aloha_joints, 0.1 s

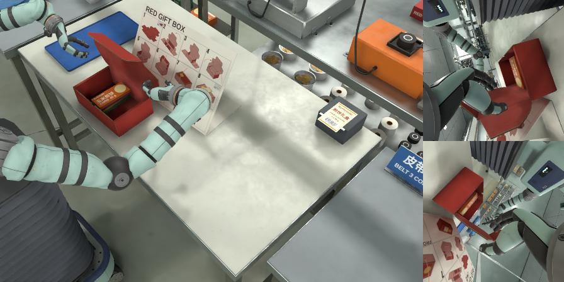R joints 45 30 4 68 147 -122 -110, 563 -192 996, 56 78 -29, -81 58 0, 40, tips 13 13 105, 18 65 105, 3 66 105. L joints 40 54 -29 96 137 -69 -107, 517 150 966, 61 -56 -56, 64 77 -8, 40, tips 13 -13 104, 17 -66 105, 4 -65 106. Torso joints 254. Base. Camera 22 -964 1870, 44 44 -78, 70 -72 -1
[0.700, 0.944, -0.500, 1.671, 2.393, -1.212, -1.868, 0.50, 0.013, -0.013, 0.104, 0.017, -0.066, 0.105, 0.004, -0.065, 0.106, 0.780, 0.532, 0.076, 1.194, 2.559, -2.123, -1.918, 0.50, 0.013, 0.013, 0.105, 0.018, 0.065, 0.105, 0.003, 0.066, 0.105, 0.254, 0.000, 0.000, 0.000]

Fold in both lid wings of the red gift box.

[0.729, 0.901, -0.437, 1.485, 2.575, -1.429, -2.057, 0.50, 0.013, -0.013, 0.104, 0.017, -0.066, 0.105, 0.004, -0.065, 0.105, 0.808, 0.545, 0.057, 1.147, 2.567, -2.149, -1.914, 0.50, 0.013, 0.013, 0.105, 0.018, 0.065, 0.105, 0.004, 0.065, 0.105, 0.254, 0.000, 0.000, 0.000]
